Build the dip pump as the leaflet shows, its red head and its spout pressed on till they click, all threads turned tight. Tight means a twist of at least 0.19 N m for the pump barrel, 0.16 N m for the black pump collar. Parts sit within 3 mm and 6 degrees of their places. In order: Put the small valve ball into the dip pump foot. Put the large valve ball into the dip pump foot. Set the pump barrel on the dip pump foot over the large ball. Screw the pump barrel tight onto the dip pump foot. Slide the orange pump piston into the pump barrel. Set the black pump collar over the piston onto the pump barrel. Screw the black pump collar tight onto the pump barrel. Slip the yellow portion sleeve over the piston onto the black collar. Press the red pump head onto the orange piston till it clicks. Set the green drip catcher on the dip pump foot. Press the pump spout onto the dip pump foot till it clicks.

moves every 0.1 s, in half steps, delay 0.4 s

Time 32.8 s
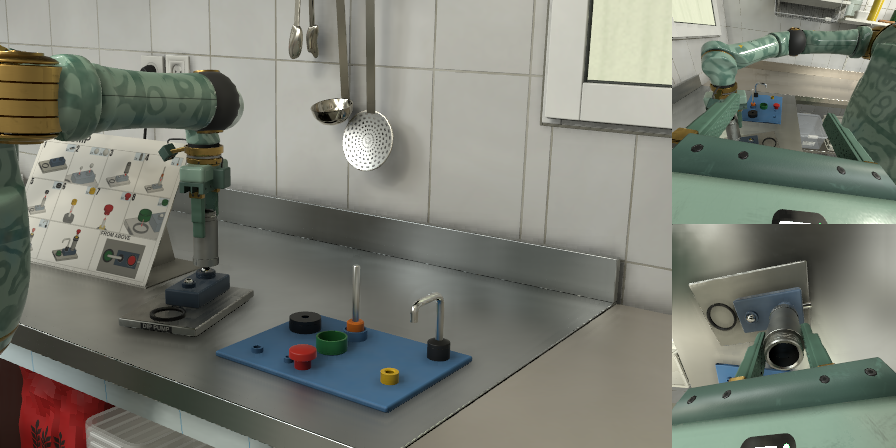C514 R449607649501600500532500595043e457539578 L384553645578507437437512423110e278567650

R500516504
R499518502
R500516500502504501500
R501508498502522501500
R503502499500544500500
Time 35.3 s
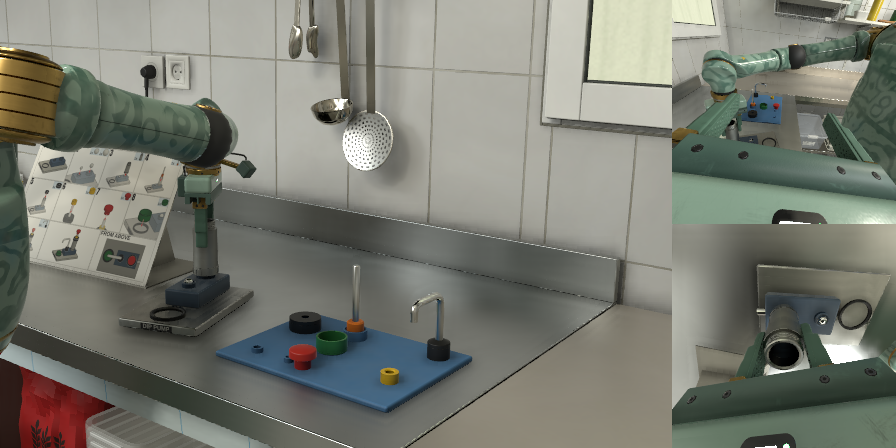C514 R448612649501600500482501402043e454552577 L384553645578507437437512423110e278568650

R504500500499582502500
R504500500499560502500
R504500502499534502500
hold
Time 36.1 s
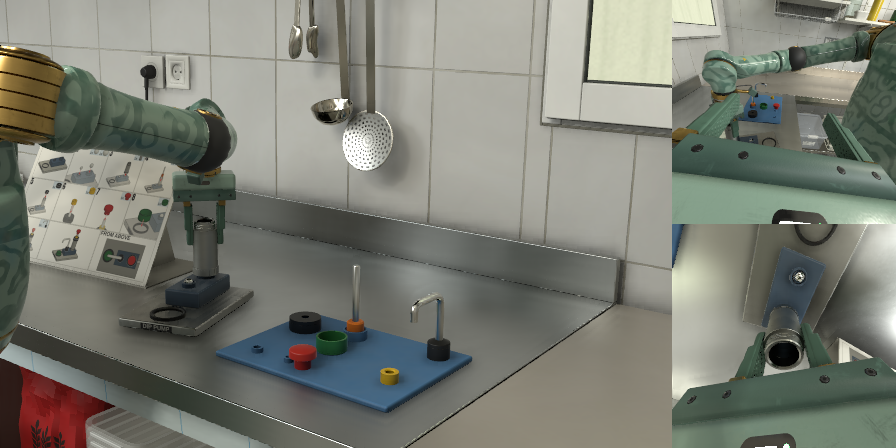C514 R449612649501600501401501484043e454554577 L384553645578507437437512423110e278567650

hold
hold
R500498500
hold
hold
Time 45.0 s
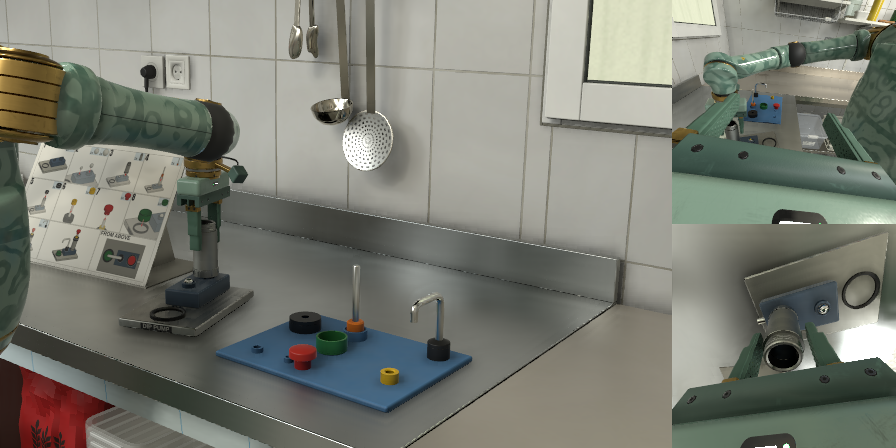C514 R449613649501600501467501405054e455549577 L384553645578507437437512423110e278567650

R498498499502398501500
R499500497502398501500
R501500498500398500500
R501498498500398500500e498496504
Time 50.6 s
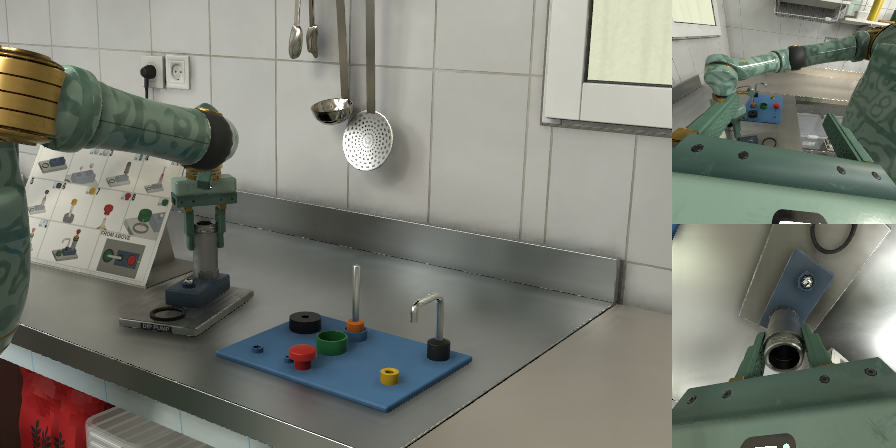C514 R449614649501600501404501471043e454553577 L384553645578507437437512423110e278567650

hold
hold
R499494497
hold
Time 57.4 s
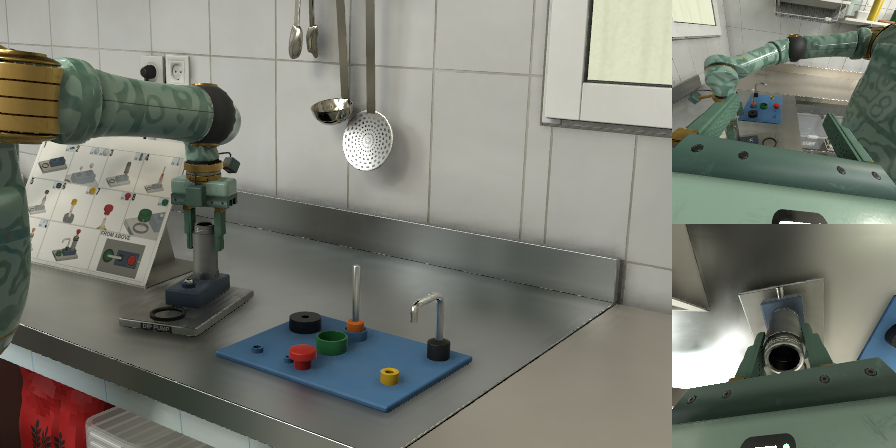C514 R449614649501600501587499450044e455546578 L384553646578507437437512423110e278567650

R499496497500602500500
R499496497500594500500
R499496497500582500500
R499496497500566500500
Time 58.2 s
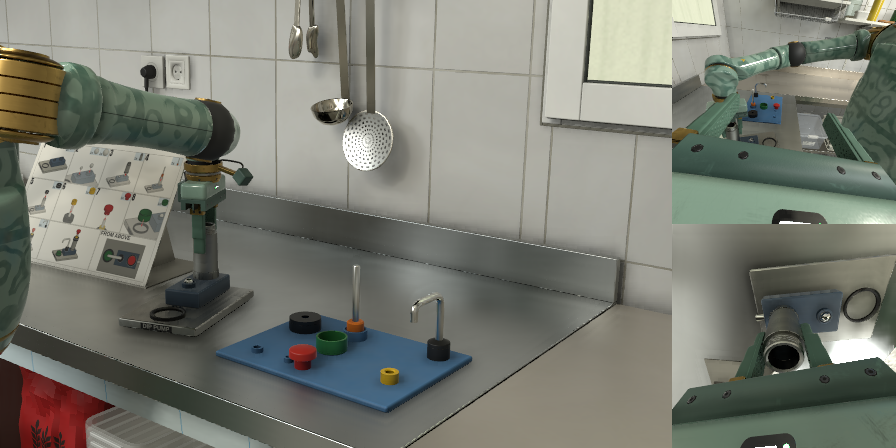C514 R448615649501600501469501405043e455550578 L384553646578507437437512423110e278567650

hold
hold
R499498497498502499511
hold
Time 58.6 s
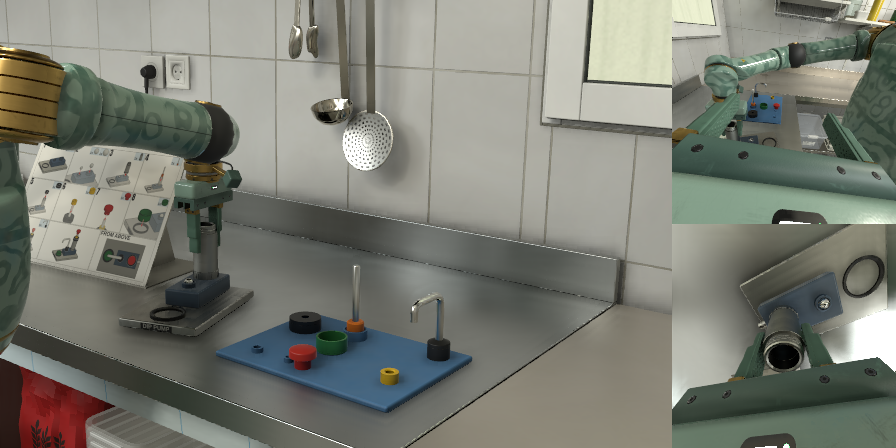C514 R449615649501600501443501418045e455551577 L384553646578507437437512423110e278567650

hold
hold
R498496499
R499486497
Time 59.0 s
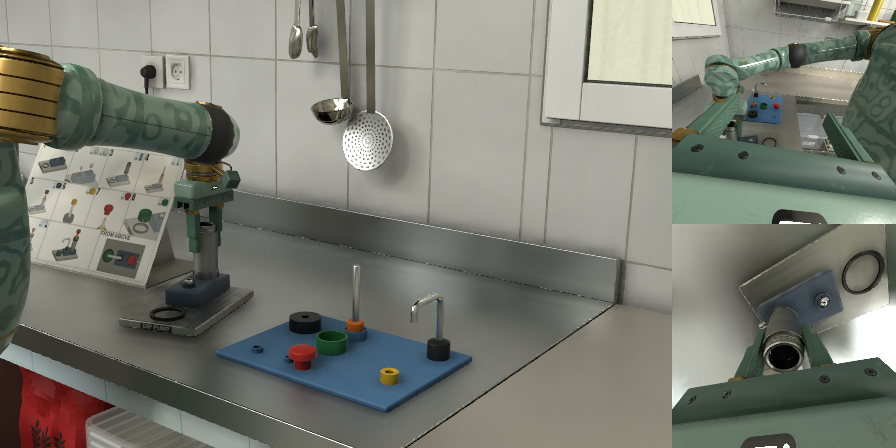C514 R449615649501600501441501419050e455551577 L384553645578507437437512423110e278567650

R501472498
R501450498498494499500
R504434495497484497500
R519436482496476494500
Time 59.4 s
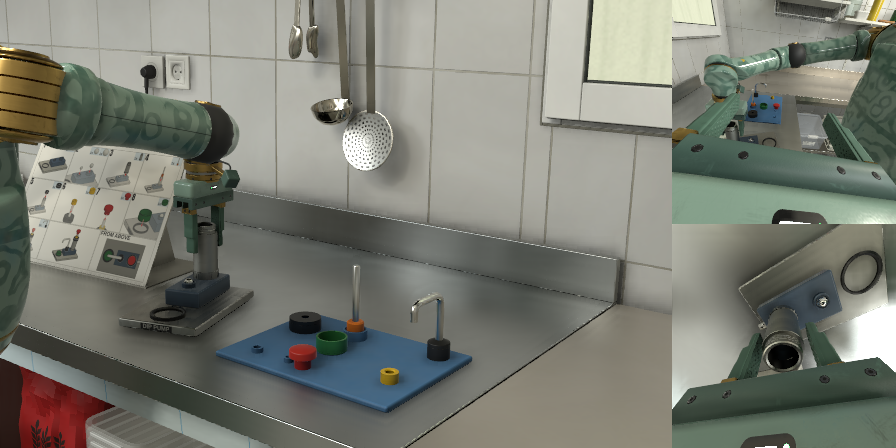C514 R448614649501600500441501419056e455550578 L384553645578507437437512423110e278567650

R536448467497472492500
R556466450495464491500e546476459
R573480438496458489500
R581494433497456488500
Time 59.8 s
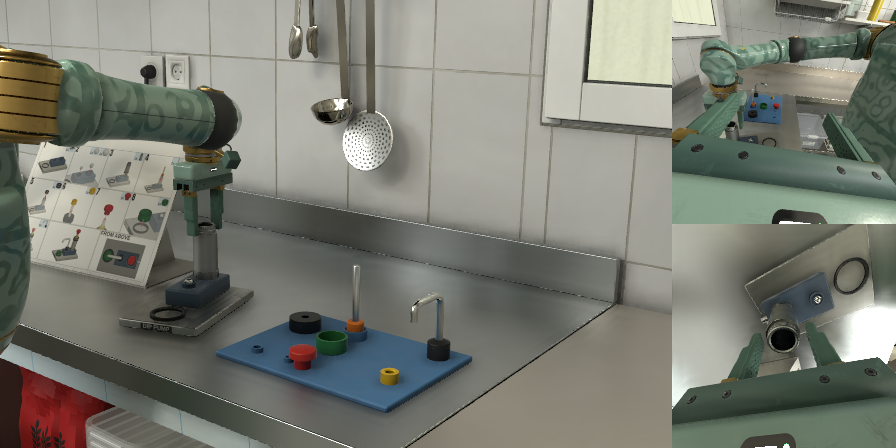C514 R449604649502600500445501416056e457544578 L384553645578507437437512423110e278567650

R584500431497456486500
R582504431497456486500
R582508431497456486500
R584508431499456487500
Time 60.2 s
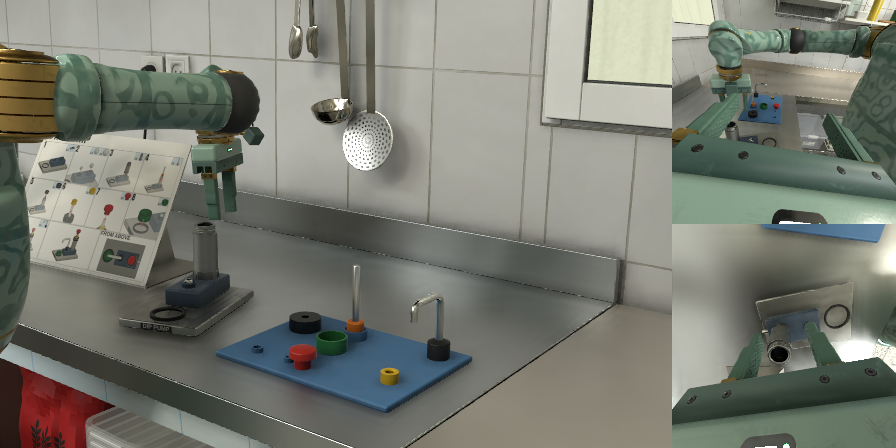C514 R460596639509600498469501405056e467538569 L384553645578507437437512423110e278567650

R584508431502454486500
R581508433504454486500
R580508434506456487500
R579510438506458487500
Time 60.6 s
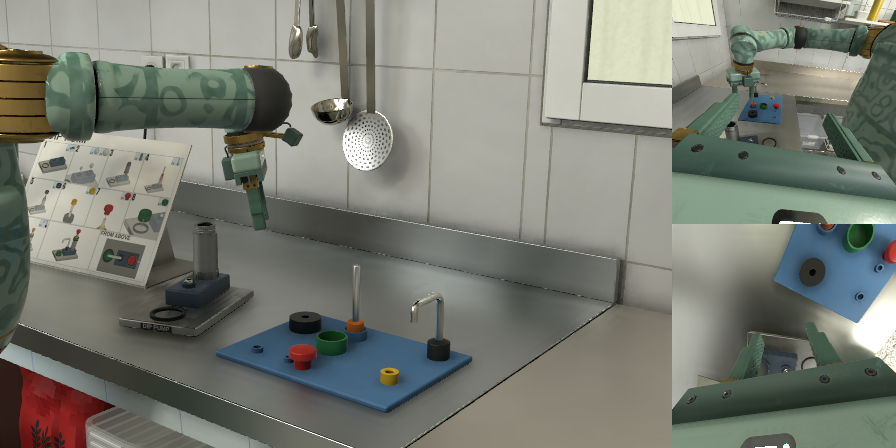C514 R480597622522598502507501400056e480535548 L384553645578507437437512423110e278567650

R574514440505460489500
R561516450506468492500
R548516460505478493500
R531514474502488496500
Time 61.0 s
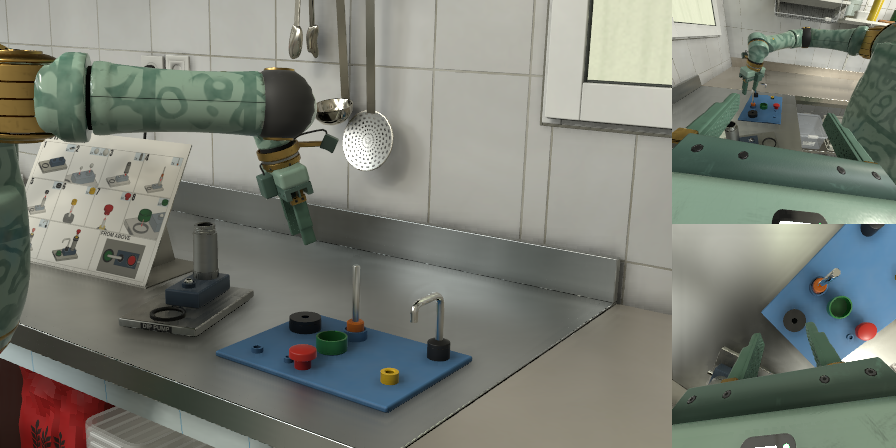C514 R496599609528595512537501407056e485535532 L384553645578507437437512423110e278567650

R518512484
R509506493500498500500
hold
hold
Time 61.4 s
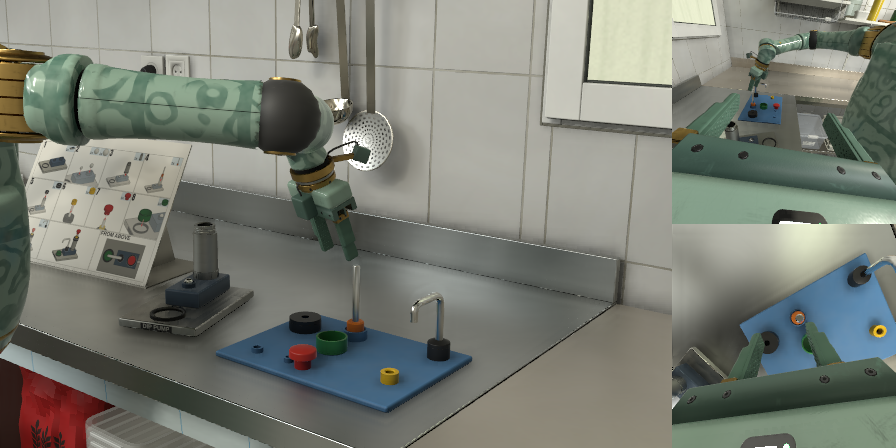C514 R510602598530593522558501419056e486537515 L384553645578507437437512423110e278567650

hold
R503510497500502500474
R509524495
R515540500
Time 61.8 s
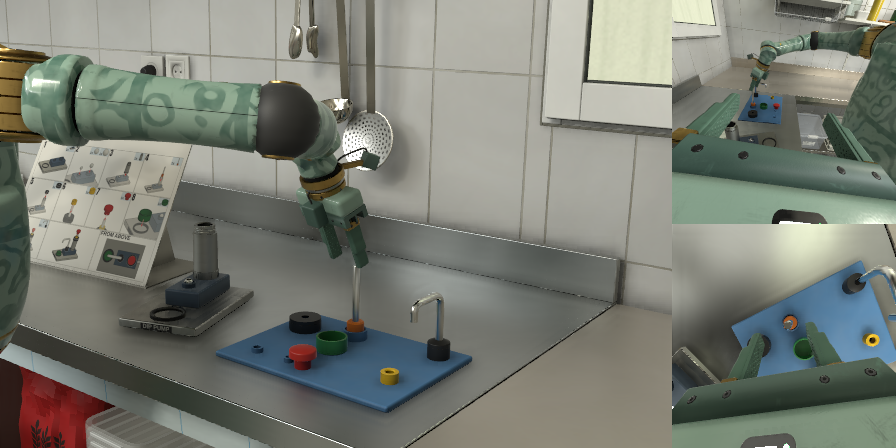C514 R512604596530592523561500420056e486538513 L384553645578507437437512423110e278567650

R516550509
R513544510
R508528508
R503512503
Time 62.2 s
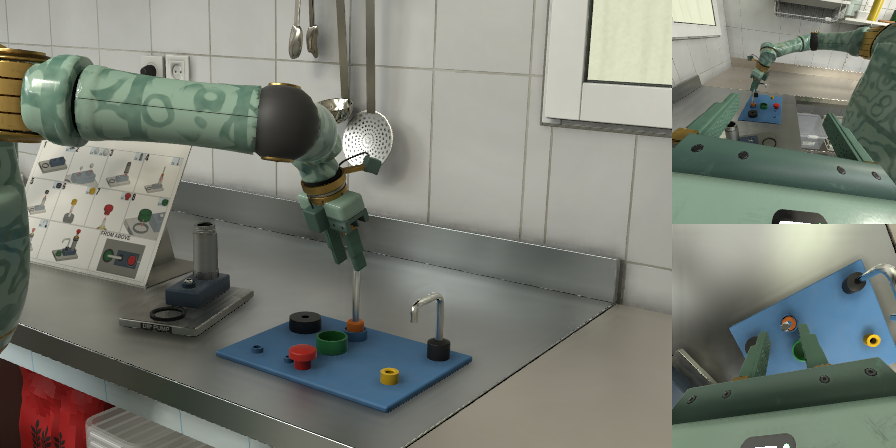C514 R513607595530592523560500420030e486539514 L384553645578507437437512423110e278567650

hold
hold
hold
R501498498500500500478
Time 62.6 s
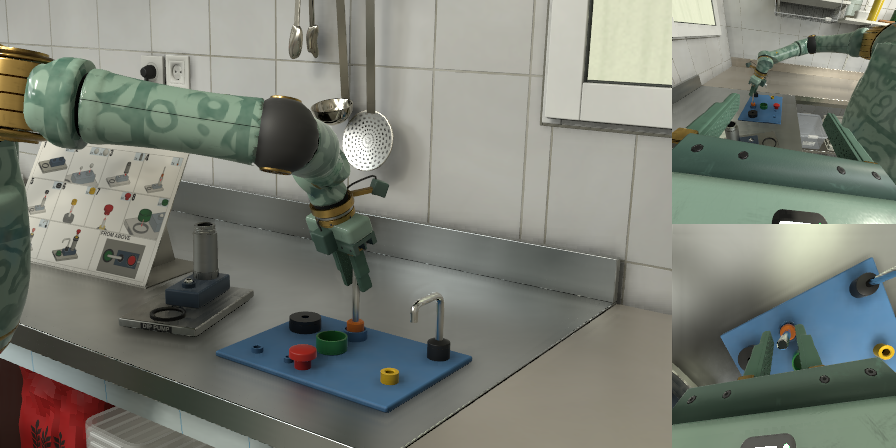C514 R516616597530593523560500420030e485543518 L384553645578507437437512423110e278567650

hold
hold
hold
R500496500
R500488500
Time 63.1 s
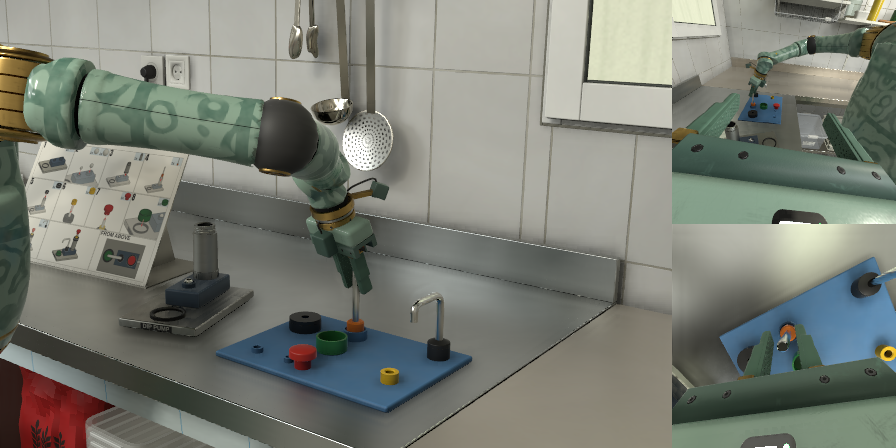C514 R516616597530592523560500420030e485543517 L384553645578507437437512423110e278567650

R498476499
R498466499500498500500
R491456505500494500500
R476446516500492500500
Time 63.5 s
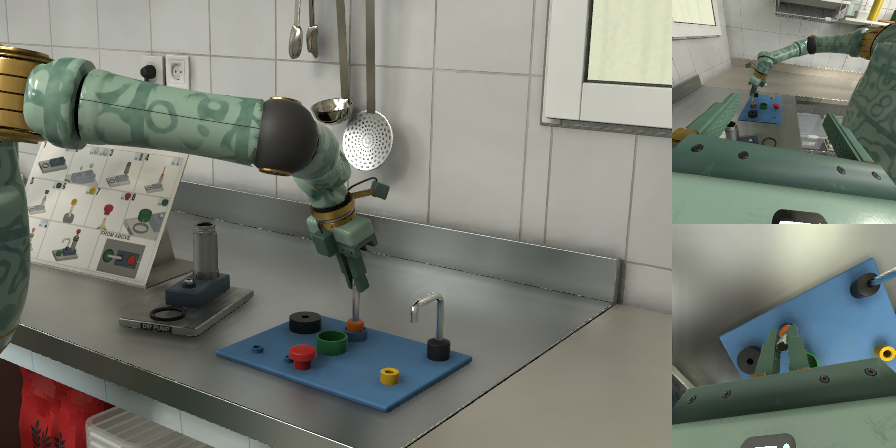C514 R517616597530592523560500420011e485543517 L384553645578507437437512423110e278567650

R454442532500488500500
R432444547500484500500
R417450556501482498500e501478539
R411456560501482498500e499476548
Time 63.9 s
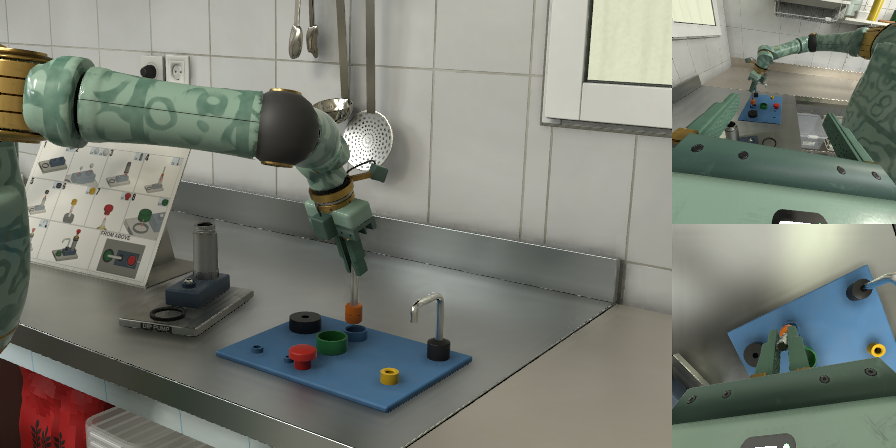C514 R515608598530592524562500422011e486540516 L384553645578507437437512423110e278567650

R411458560500482500500
R411458560499480502500
R410458562500480500500
R411460560500482500500
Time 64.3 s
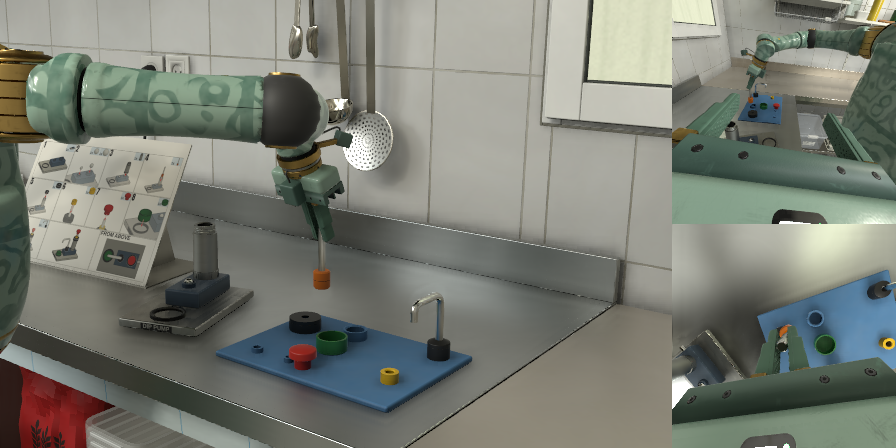C514 R500596609528592528571500429011e486536521 L384553645578507437437512423110e278567650

R412460558500482500500
R415460557500482500500
R416462558500482500500
R416464560502484501500
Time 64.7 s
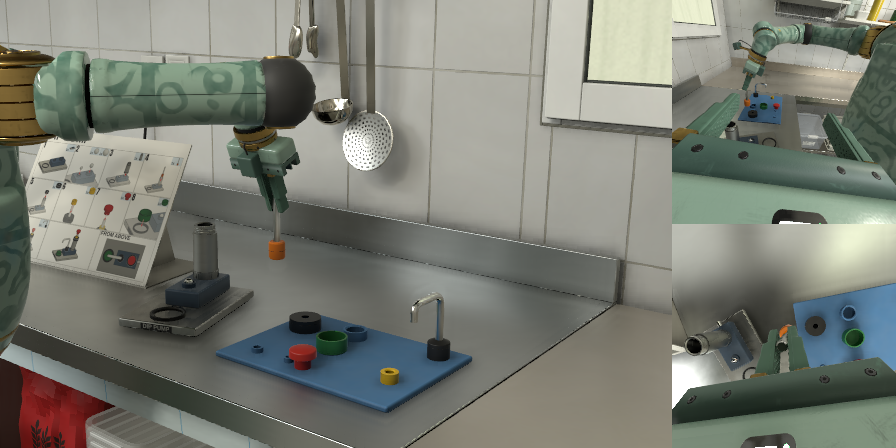C514 R478587624523592531581499441011e484530538 L384553645578507437437512423110e278568650

R420474555502486501500
R429490548500488500500
R446500535500492500500
R467506521
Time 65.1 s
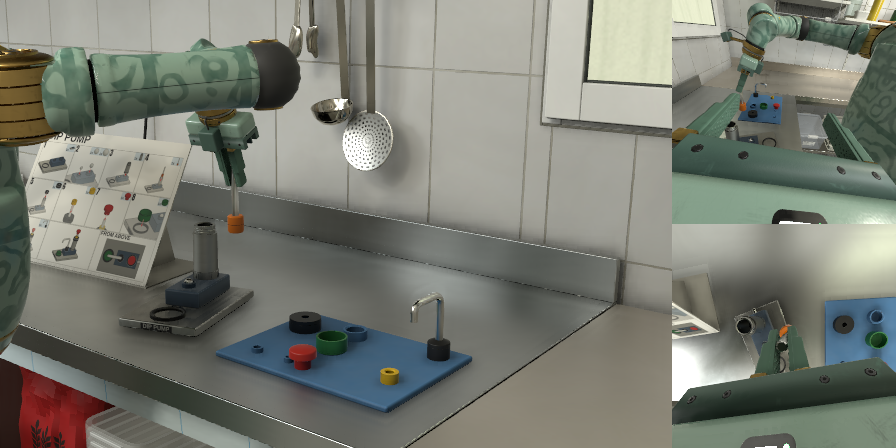C514 R462579635519592533587499451011e480527549 L384553645578507437437512423110e278568650

R485506509503498499500
hold
hold
hold
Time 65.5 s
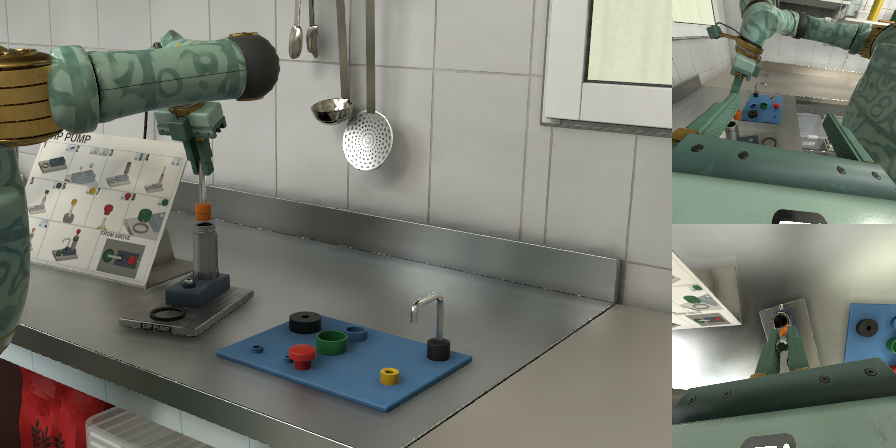C514 R448578645517592534591499458011e472525562 L384553645578507437437512423110e278568650

hold
R501500509
R505502519
R506508522
R506514522
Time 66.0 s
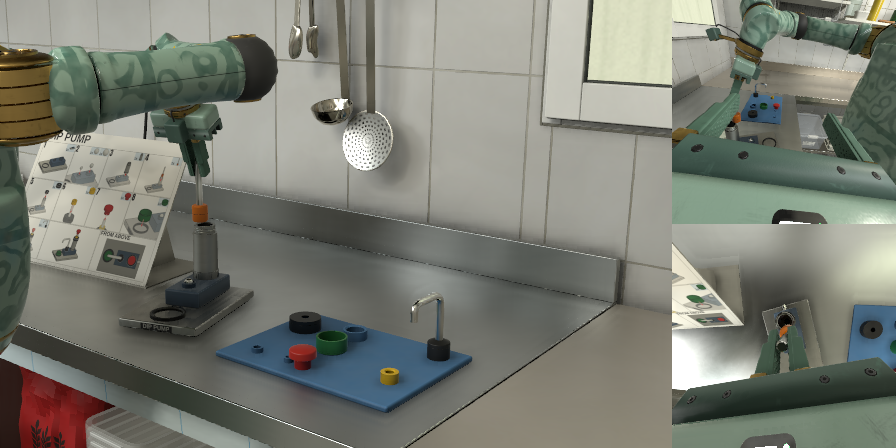C514 R447578646517592535591499458011e472526563 L384553645578507437437512423110e278568650

R503518512502500501500
R500522504
R501538498
R498556499
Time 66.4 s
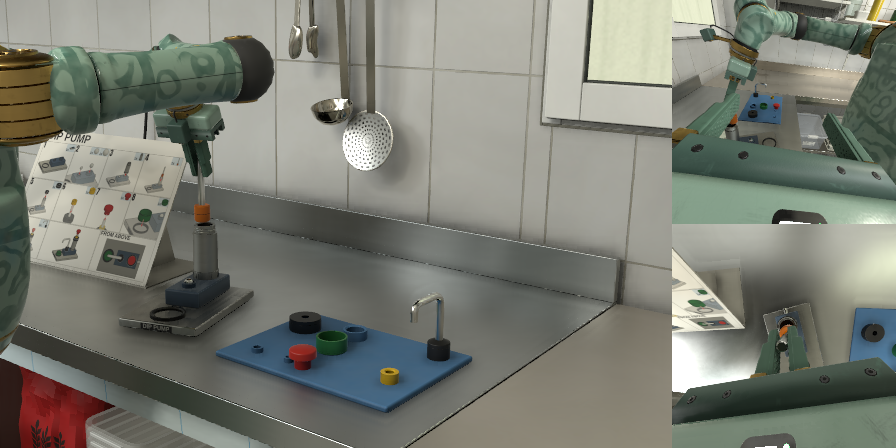C514 R448580650517592535591499458011e469527566 L384553645578507437437512423110e278568650

R498562499
R498556499
R498540499
R498524499
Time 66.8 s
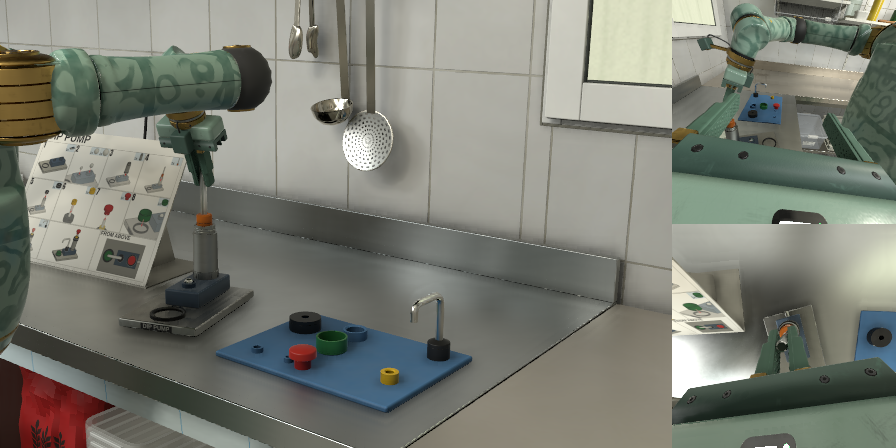C514 R449585651517592536591500458011e469531566 L384553645578507437437512423110e278567650

R498510499
R500502500499500502500
hold
hold
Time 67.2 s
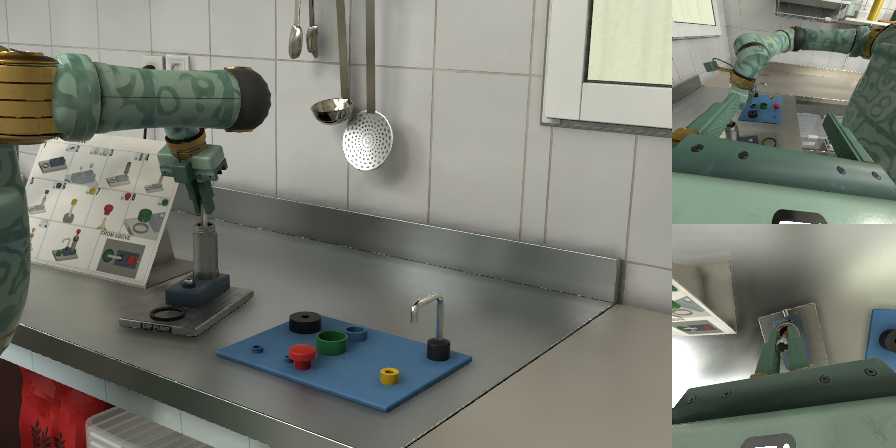C514 R449597651517592536591499458011e469538567 L384553645578507437437512423110e278568650

R498500499500500500540
R498500499500500500540
R498500499500500500540
R501500498500500500519
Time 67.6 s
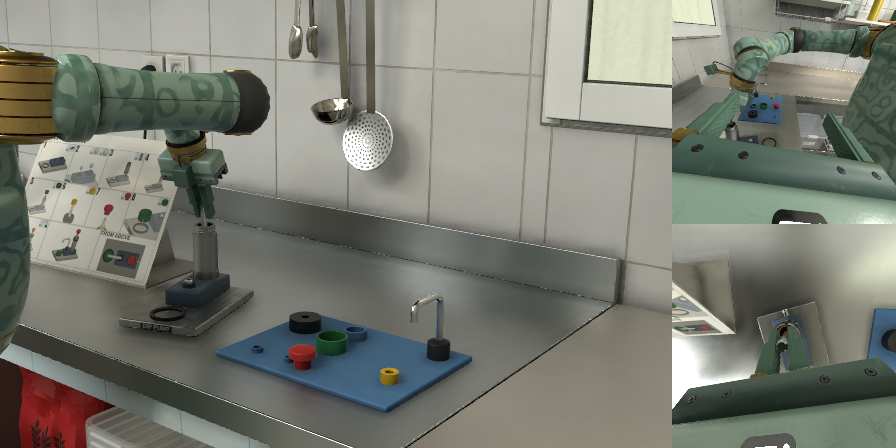C514 R449599651517592535591500458011e469538567 L384553645578507437437512423110e278567650

hold
hold
R498496499
R498486495
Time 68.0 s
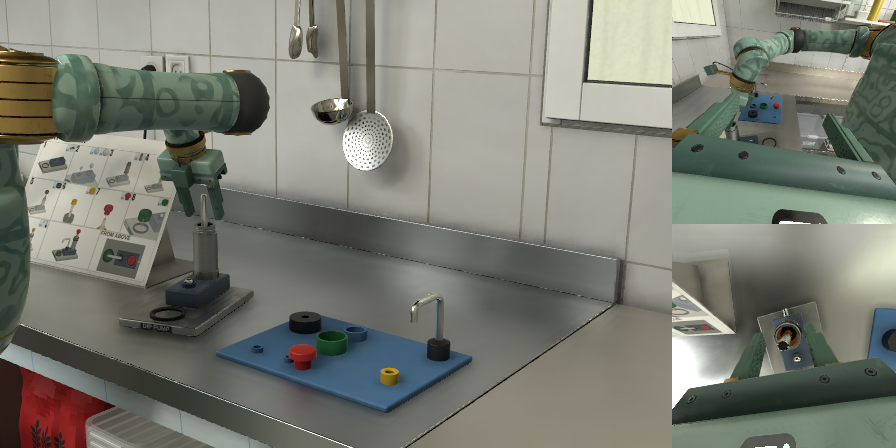C514 R448599651517592535591499458053e469538567 L384553645578507437437512423110e278568650

R496476489
R493466480499500502500
R493462471497498503500
R501478452492498503500
